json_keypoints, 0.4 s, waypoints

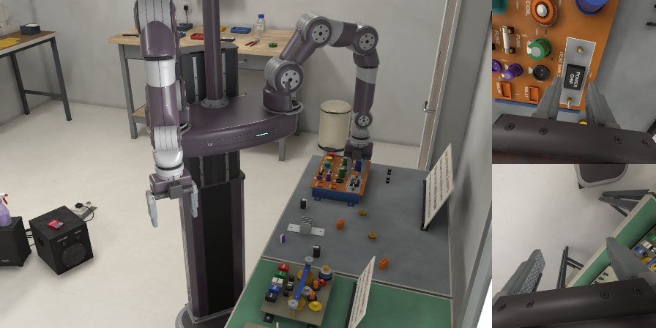R 320 -260 245, 0 0 -100, 0 100 0, 94. L 102 475 81, 0 0 -100, 69 73 0, 38. Base. Camera 1322 -490 938, -81 35 -47, 40 91 -1
{"right": {"points": [320.2, -259.4, 365.1, 320.1, -316.5, 245.2, 320.1, -202.5, 245.1]}, "left": {"points": [101.6, 474.7, 200.9, 121.3, 496.1, 80.9, 81.7, 454.1, 80.8]}, "base": [0.0, 0.0, 0.000]}

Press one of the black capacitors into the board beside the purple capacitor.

{"right": {"points": [320.6, -260.6, 364.7, 320.5, -317.5, 244.6, 320.5, -203.5, 244.7]}, "left": {"points": [192.2, 370.8, 215.1, 211.8, 391.7, 95.0, 172.1, 349.9, 95.1]}}
